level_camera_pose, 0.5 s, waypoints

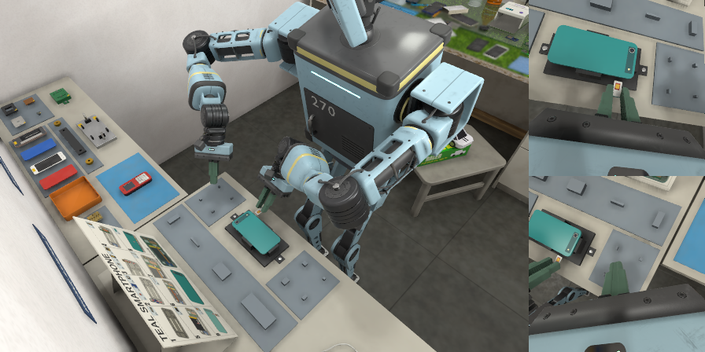R -199 892 776, -9 86 -50, -99 0 17, 0. L -45 947 705, -47 78 -41, -66 0 75, 14. Base. Camera 1845, -3 75 66, 100 4 0
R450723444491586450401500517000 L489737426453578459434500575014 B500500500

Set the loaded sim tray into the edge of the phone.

L488737425453578459434500575009
